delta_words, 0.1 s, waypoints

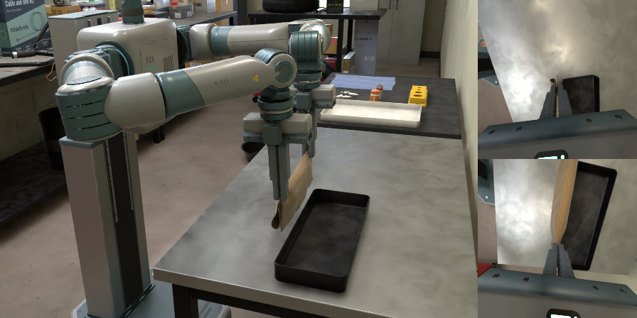R 76 450 930, 6 100 -1, 93 -6 -35, 4. L 163 450 1162, 5 100 -1, 94 -5 -35, 6. Base. Camera 584, -1 37 93, 100 2 0

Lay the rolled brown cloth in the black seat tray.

R left 20 down 2 near 50 tipaway 1 cw 1 tipleft 3 close 4 L left 20 down 2 near 49 tipaway 1 cw 2 tipleft 3 close 1 B501500500
